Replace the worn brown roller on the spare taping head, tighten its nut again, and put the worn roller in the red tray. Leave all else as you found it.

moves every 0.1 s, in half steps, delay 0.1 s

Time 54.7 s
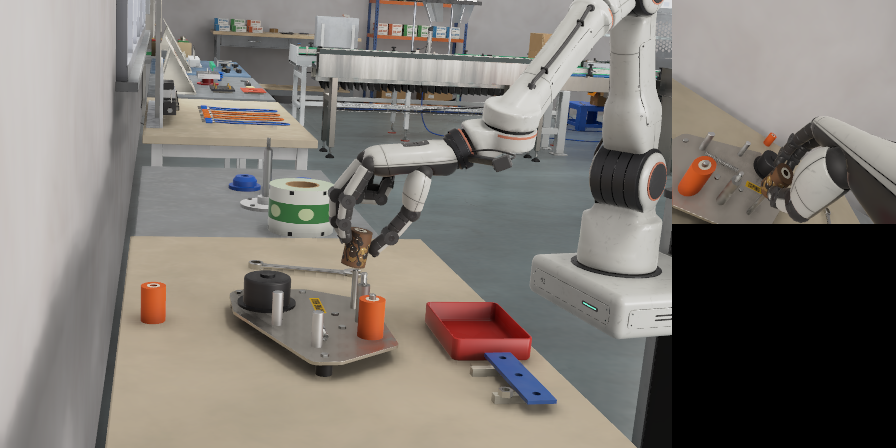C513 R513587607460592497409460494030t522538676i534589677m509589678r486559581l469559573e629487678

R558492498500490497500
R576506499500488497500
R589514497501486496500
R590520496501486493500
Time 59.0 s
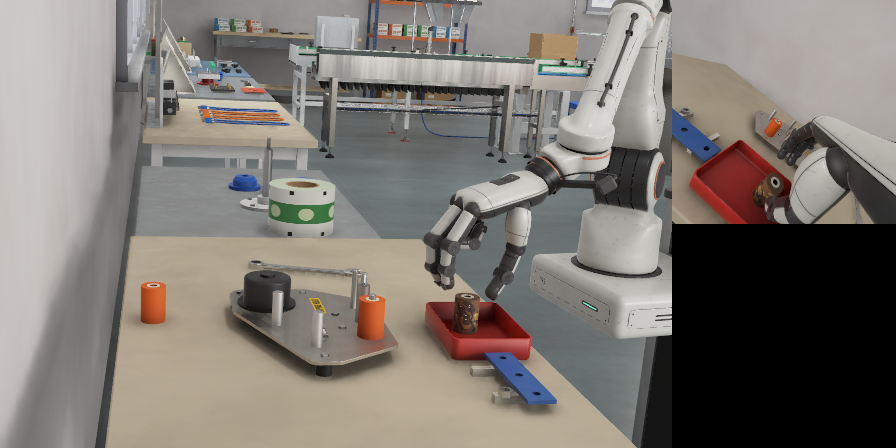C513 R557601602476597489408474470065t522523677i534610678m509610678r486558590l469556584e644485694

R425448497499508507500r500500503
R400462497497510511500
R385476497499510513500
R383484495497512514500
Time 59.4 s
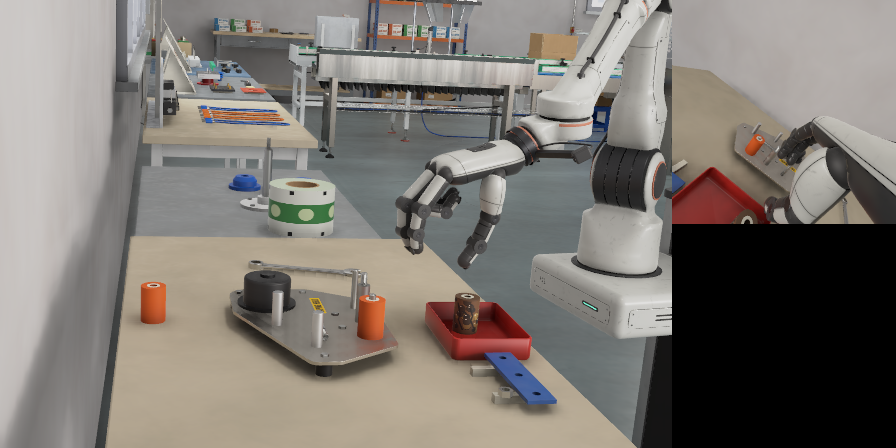C513 R544590602472595489408470474067t522522677i534611678m509611678r486557593l470555585e642485692

R380490495497512514500
R380494495499512513500
R381496496497512511500
R380498495497512511500
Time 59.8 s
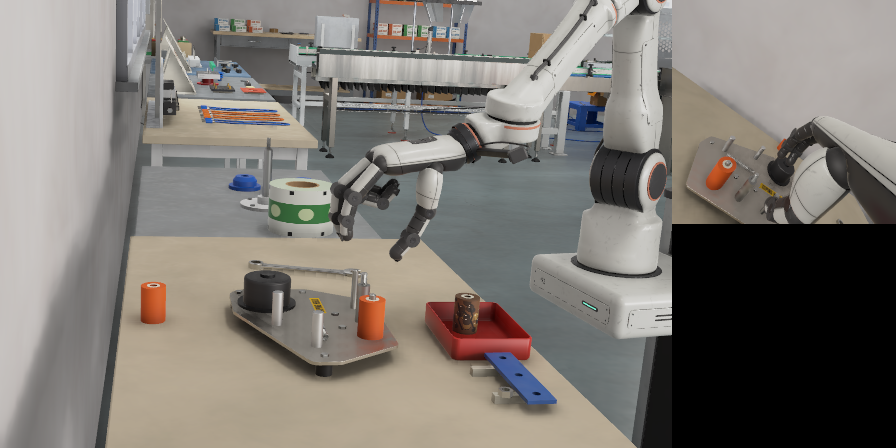C513 R518587601464593491409463482067t522522677i534611678m509611678r486557594l470555585e630487679

R380502495499512510500
R378504493500512508500
R377506495499512507500
R378508496500512506500
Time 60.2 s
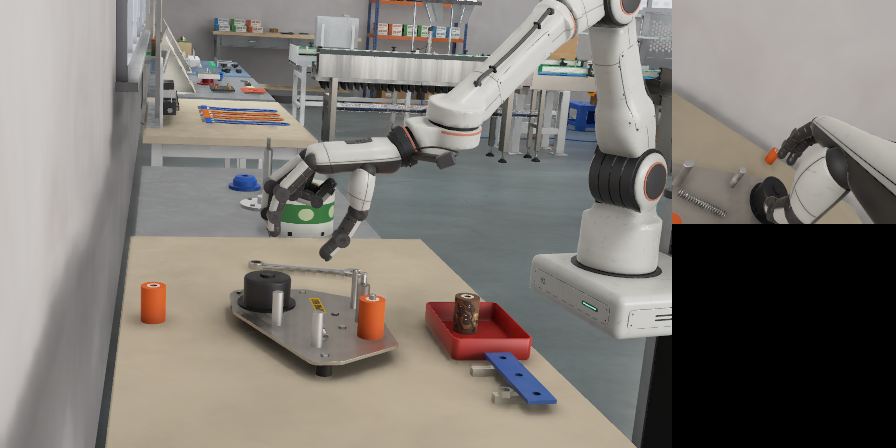C513 R488588599459591495409459491067t522522677i534611678m509611678r486557594l470555585e614493668

R380512495500512506500
R381514493499512504500
R383518495500512503500
R383522495500510503500
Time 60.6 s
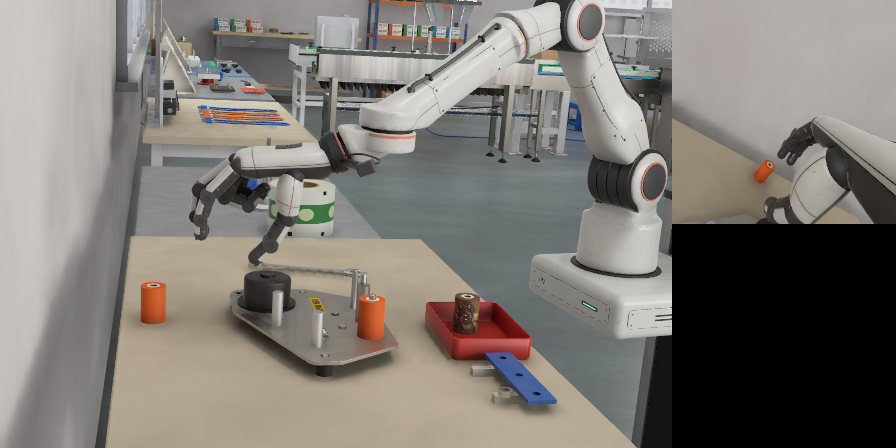C513 R464590598458591499409458497067t522522677i534611678m509611678r486557594l470555585e596505659

R398530496499508501500
R417532497499508501500
R443528498499506504500
R467526499499504504500
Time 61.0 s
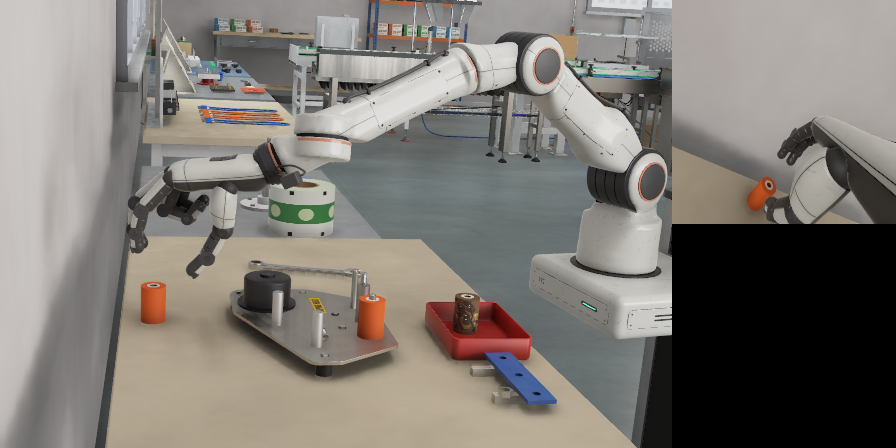C513 R439597597461592502408461505067t522522677i534611678m509611678r486557594l470555585e580524652

R487514499
hold
hold
hold
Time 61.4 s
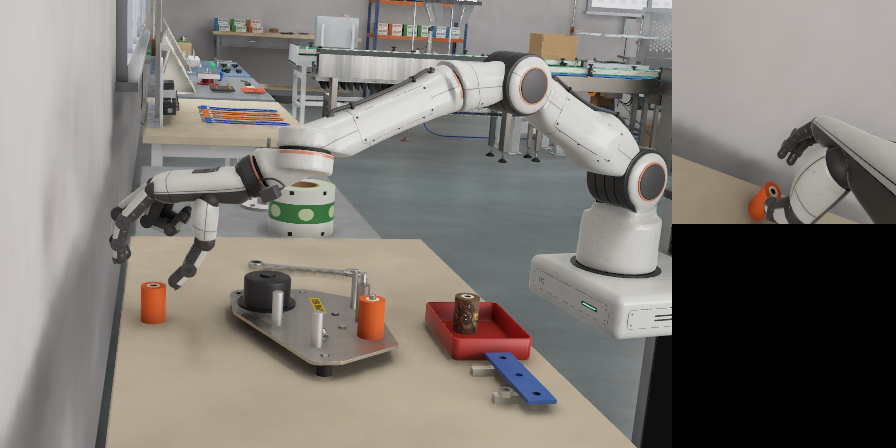C513 R434601597460592503409460506067t522522677i534611678m509611678r486557594l470555585e577530651

hold
hold
hold
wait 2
R507512507t500504500i500495500m500495500
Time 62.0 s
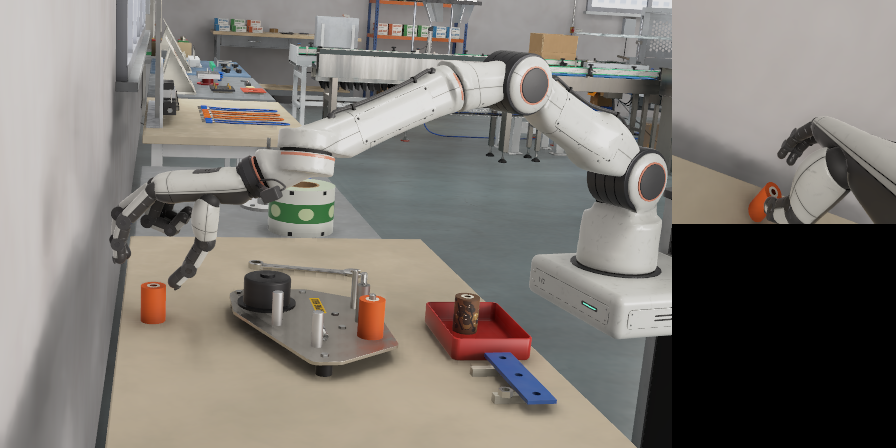C513 R434601597459591503409459506067t522522677i534611678m509611678r486557594l470555585e577530651

R511526511i499498500m500499500
R509538511t500502500i500499500m500499500
R504540507t500504500i500495500m500495500
R503540506t500504500i500496500m500495500
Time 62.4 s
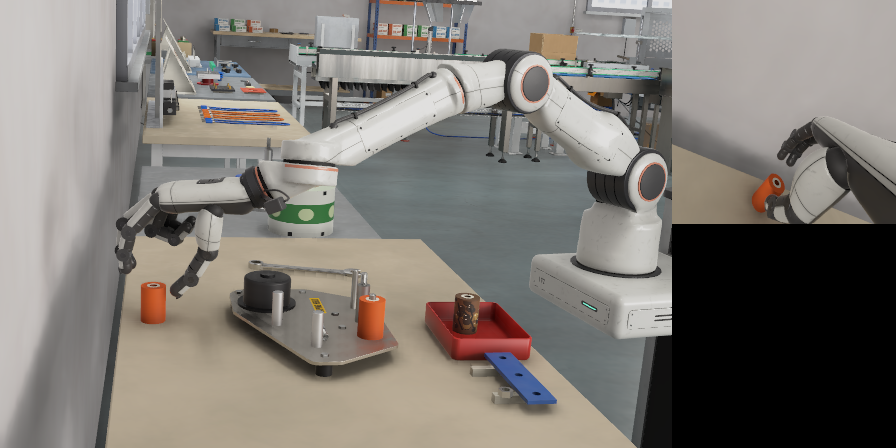C513 R436605598459591503409459506062t522525677i534608678m509608678r486557594l470555585e577529651

R503528503t500504500i500495500m500495500
R501514501t500504500i500495500m500495500
Rt499504500
Rt499504500i500496500m500495500
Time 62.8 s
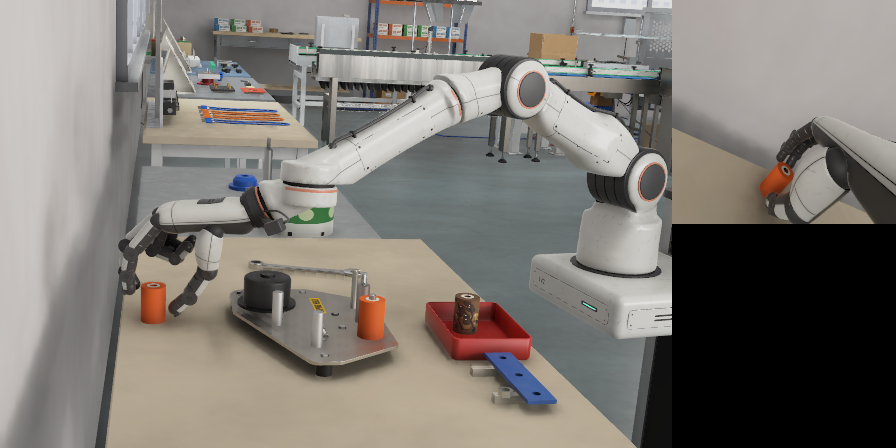C513 R436613599459591503409459506053t522529677i534603678m509603678r486557594l470555585e576532651

Rt500504500i500496500m500495500
Rt500504500i500496500m500495500
Rt500505500i500496500m500495500
Rt500505500i500496500m500495500
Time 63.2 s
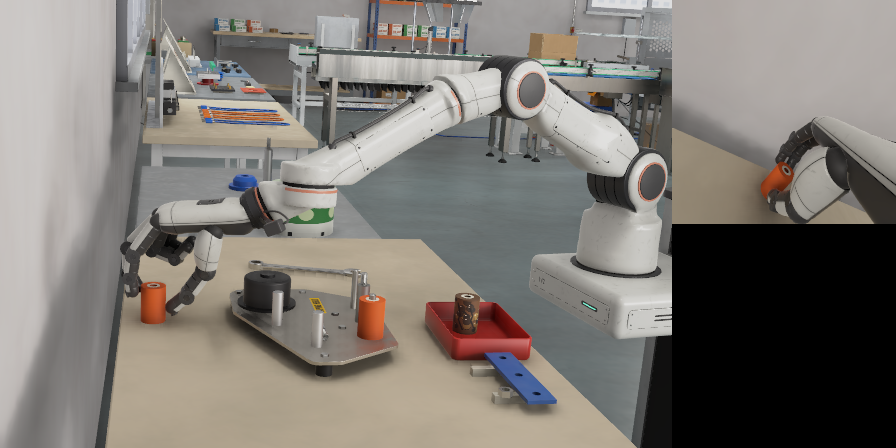C513 R436613599459591503409459506041t521534677i534597678m508596678r486557594l470555585e576532651

Rt500499500i500496500m500495500
Rt500499500i500496500m501500500
Ri500495500
Ri500495500
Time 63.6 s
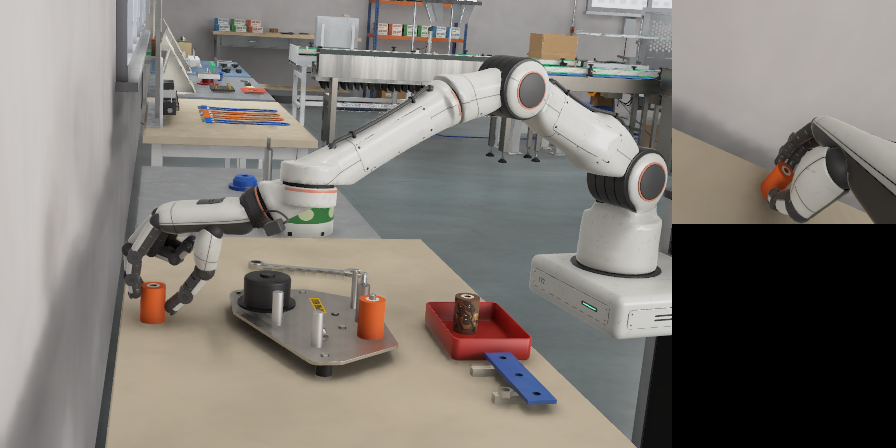C513 R436613599459591503409459506036t521535677i534593678m509592678r486557594l470555585e576532651

Rt500504499i500499499m500498499
R503496503t500508498i499499499m499496499r500500497l500500497
R503482503r500500496l501500496
R507460504i499498500r500500496
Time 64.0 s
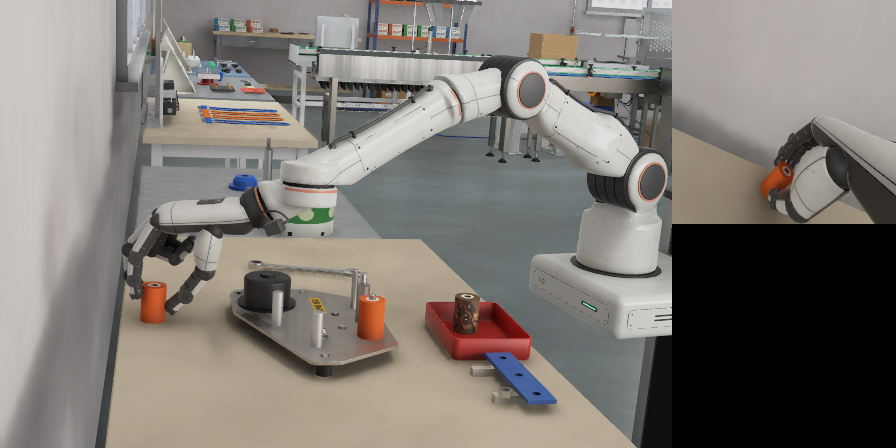C513 R436613599459591503409459506035t521536677i534590678m509593678r486557594l470555585e576532651

R523440505t500507499i500497499m500496499r500500496l501501496
R544430506501498499500t500508499i500496499r500500496
R569428509500496497500t500509498m500495498r500501496l501501497
R591432513500496497500t501511498i499496499m500495498r500501496l500501497
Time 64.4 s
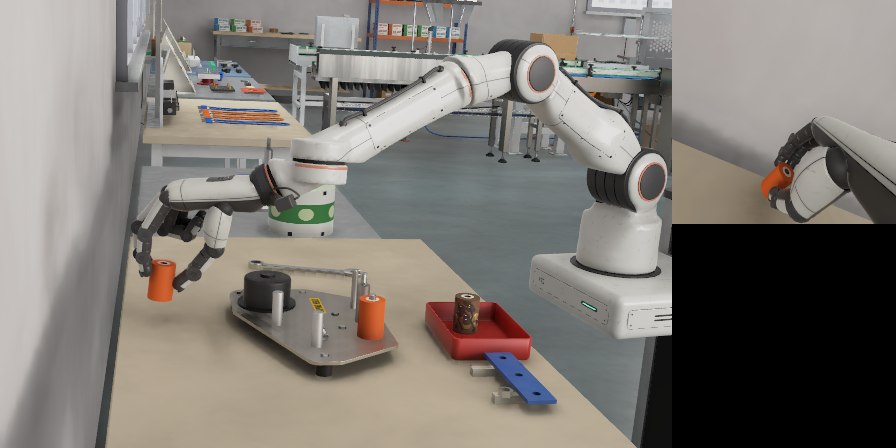C513 R439604599459591502409459506032t521538676i533590677m509592678r486557588l470556579e581523653

R603444517500494494500t501512497m500494498r500501496l500501497
R612456517501494493500r500501496l500501497
R613466518501496493500i499495499m500494498r500501497l500501497
R615472517501496493500r499501497
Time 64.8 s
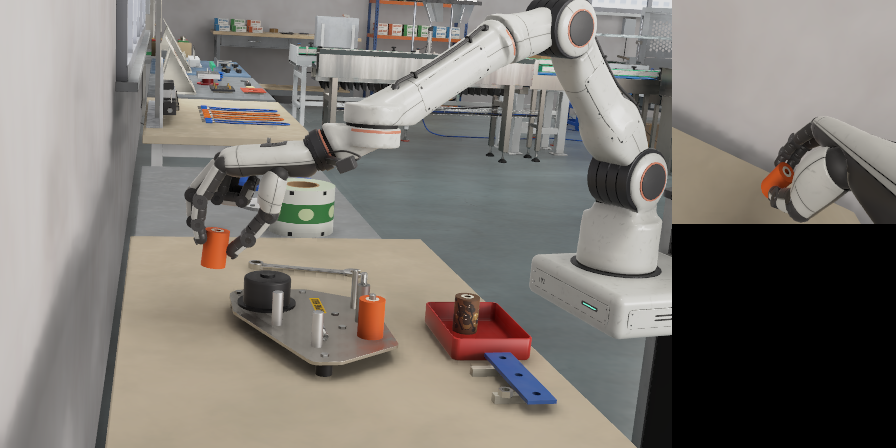C513 R462590601460592500408460502031t522539676i533590677m509591677r486558583l470558575e597504660

R616478518501494493500
R619482518501494493500t500512498r499502498l500501499
R618490517503494491500
R615496517503494491500
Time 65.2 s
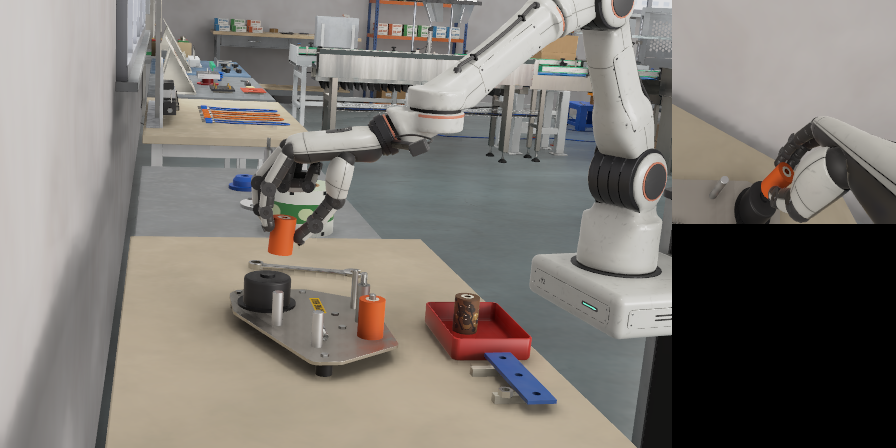C513 R487584604462593498407462498031t521538676i533589678m509591677r485559580l469559573e615492669

R601506517501496493500
R581514514501496493500
R552522509
R531522505
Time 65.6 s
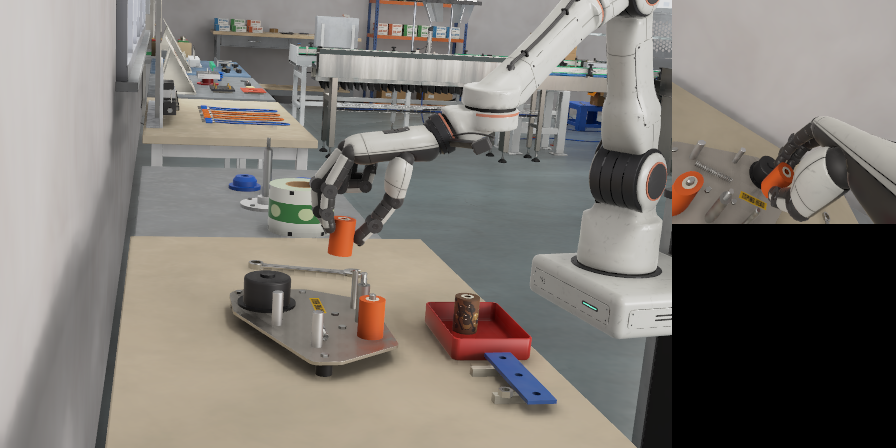C513 R509585607465594498407465494030t521538677i533589678m509591677r485560579l469560572e628487678

R514516503
hold
hold
hold
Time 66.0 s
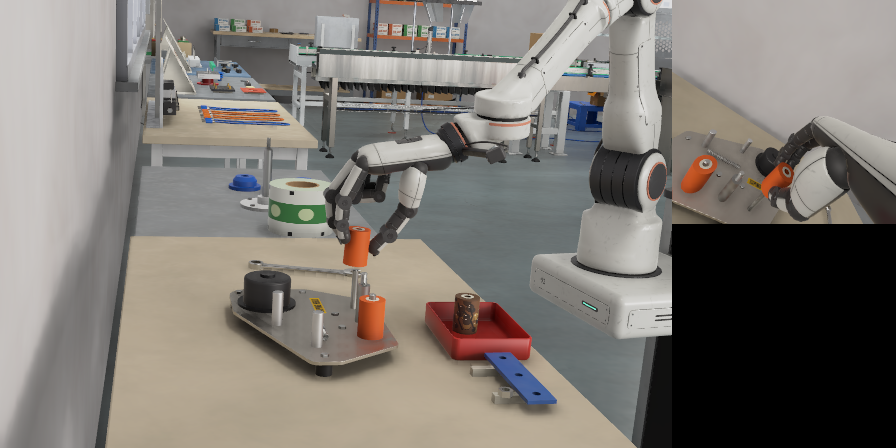C513 R513589607466594498406466494030t521538677i533589678m509591677r485560579l469560572e629487678

R500500503500498497500
R500504500501498493500
R500506500501500493500
R500506500501500496500
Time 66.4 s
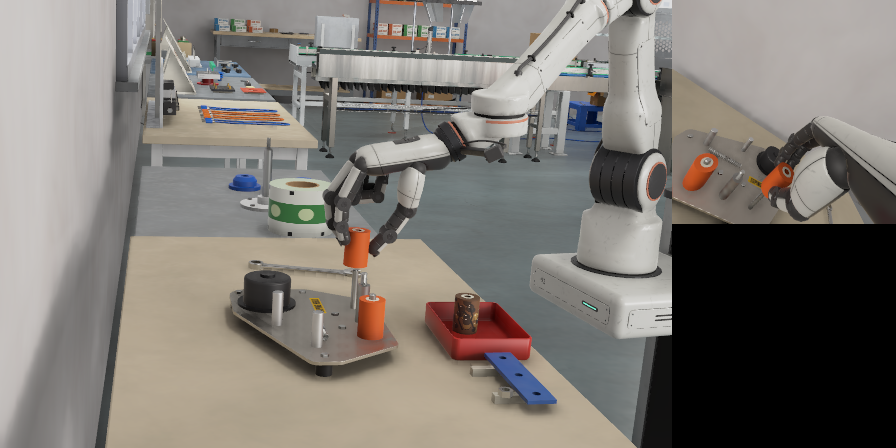C513 R513589607469595498405469493030t521538677i533589678m509591677r485560579l469560572e628487678

R500506503
R500506503
R501508501
R501508501
